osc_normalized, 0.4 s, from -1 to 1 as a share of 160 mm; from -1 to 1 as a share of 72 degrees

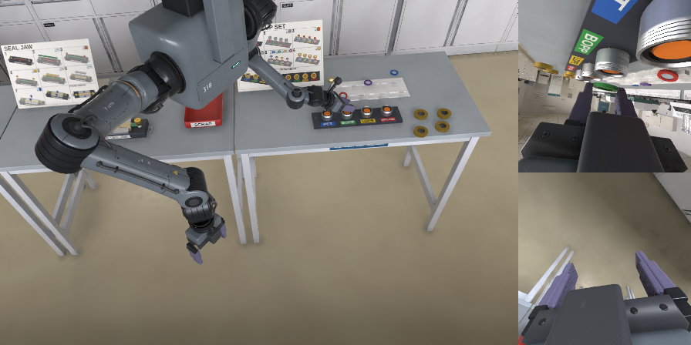R 320 -383 234, 0 0 -100, 0 -100 0, 94. L 273 541 77, 42 72 -56, -86 51 0, 37. Base. Camera 843 -714 1265, -43 47 -77, 79 61 -6

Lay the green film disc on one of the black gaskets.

[0.000, 0.000, 0.000, 0.000, 0.000, 0.000, -1.00, 0.001, -0.005, -0.001, 0.000, 0.000, 0.000, 0.31, -0.044, -0.036, 0.000]
